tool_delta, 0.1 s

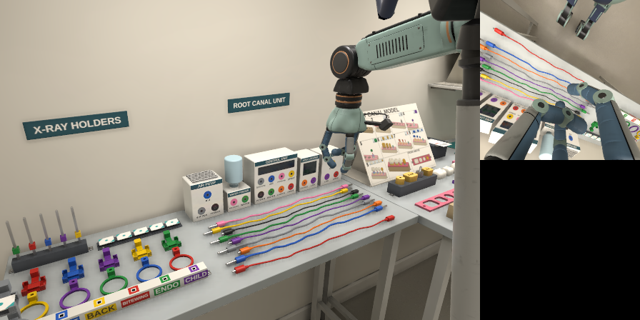R 255 303 752, 0 100 0, -88 0 -47, 32, tips 0 28 102, 19 11 147, -19 11 147. Base. Camera 553, -1 36 93, 100 2 0

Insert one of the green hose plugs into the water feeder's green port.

R500500521500500500499t500500499i500500501m500500501
